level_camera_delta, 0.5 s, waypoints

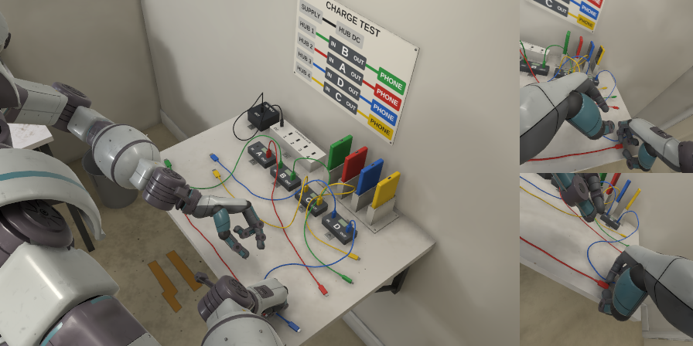R 10 1077 541, 0 100 0, 80 0 59, 8, tips 24 38 134, 27 78 136, 8 55 93. L -23 958 658, 48 55 -68, -80 -5 -60, 12, tips 22 -35 153, 23 -80 155, 9 -54 93. Base. Camera 1882, 0 73 69, 100 0 0

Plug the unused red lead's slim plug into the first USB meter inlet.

R500503500500500500494t500504500i500496500m500500500 L500499500500500500499t500500500i500500500m500500500 B500500500
